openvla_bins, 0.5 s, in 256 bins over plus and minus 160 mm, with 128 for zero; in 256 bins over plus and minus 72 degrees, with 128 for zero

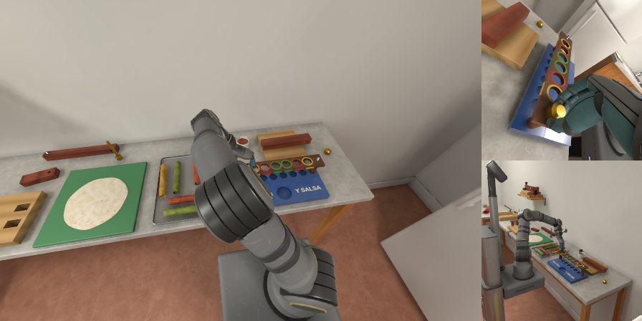R 10 22 660, 0 64 77, 99 12 -9, 20, tips 12 20 104, 18 53 105, 4 53 105. Base. Head -10 50. Camera 630, 0 -64 -77

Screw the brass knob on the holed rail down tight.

128 128 128 128 155 160 61 127 114 131 129 137 131 128 131 128 128 128 128 128 128
